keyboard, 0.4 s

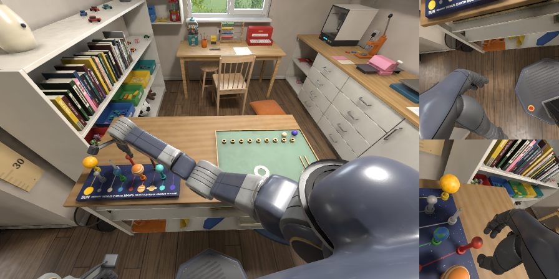R -362 555 424, 0 100 1, -70 -1 72, 39, tips 15 20 124, 24 74 126, 6 73 125, -10 40 66, -21 39 59. L -260 593 -36, 32 85 -43, 50 -53 -68, 96, tips 15 12 123, 21 -106 124, 4 -106 125, -13 -107 122, -28 -104 102. Base. Head -26 48. Camera 728, 0 74 67, 100 0 0

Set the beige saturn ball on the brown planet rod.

R> d73 r18 s3 e14 z16 thumb 0 -9 0 index -1 8 0 middle 0 10 0
